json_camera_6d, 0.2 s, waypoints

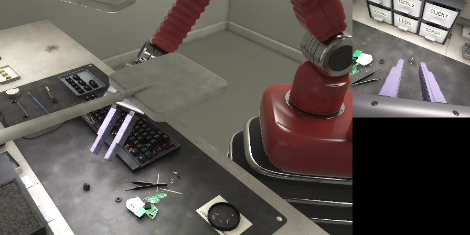R -176 84 856, -44 87 -21, -84 -33 43, 34. Camera 651, 1 -80 -60
{"arm": {"position": [-0.176, 0.084, 0.856], "rotation": [-0.303, -0.367, -0.880, -0.844, -0.327, 0.426], "gripper": 0.034}}

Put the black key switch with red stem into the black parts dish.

{"arm": {"position": [-0.185, 0.096, 0.849], "rotation": [-0.303, -0.367, -0.879, -0.844, -0.326, 0.427], "gripper": 0.034}}
